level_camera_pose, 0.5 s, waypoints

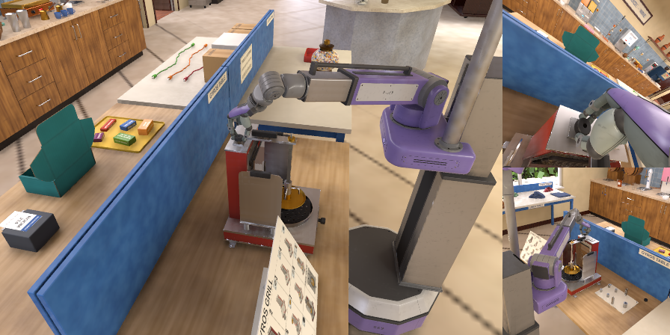R -46 605 1010, 0 100 -1, -85 0 53, 22, tips 14 28 122, 24 65 123, 6 65 123, -8 28 69, -16 31 59. Base. Camera 1021, 0 59 81, 100 1 0
R489651502500600499415500553022t500500500i500500500m500500500r500500500l500500500 B500500500

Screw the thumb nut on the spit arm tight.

R489651502500600500497500600007t503520493i498487497m500490496r500499495l500500498
